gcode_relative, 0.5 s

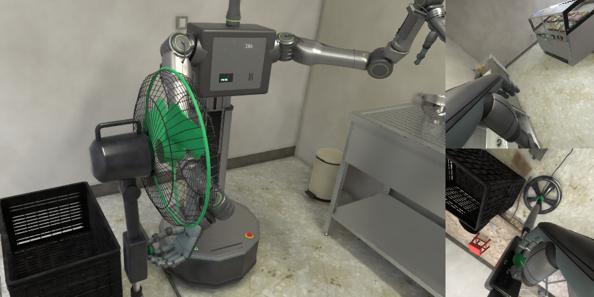R 691 -535 805, 8 -100 0, -7 -1 -100, 28, tips 18 33 148, 25 78 149, 5 80 149, -15 75 145, -32 78 130. L 689 496 1332, 0 0 -100, -100 0 0, 114, tips 18 13 147, 25 -124 148, 5 -124 149, -15 -125 145, -33 -123 122. Camera 1526 -751 1567, -80 41 -44, 42 90 8

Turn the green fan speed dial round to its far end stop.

T1 G91 G1 X0.1 Y-0.2 Z-0.1 A1.1 B-11.8 C-0.2 S9.2
T1 M100 (thumb) 3.3 24.0 -12.7
T1 M100 (index) -0.9 -15.4 -6.4
T1 M100 (middle) 0.6 -9.0 -3.4
T1 M100 (ring) 0.0 -1.7 0.0
T1 M100 (little) 0.0 -1.7 0.0
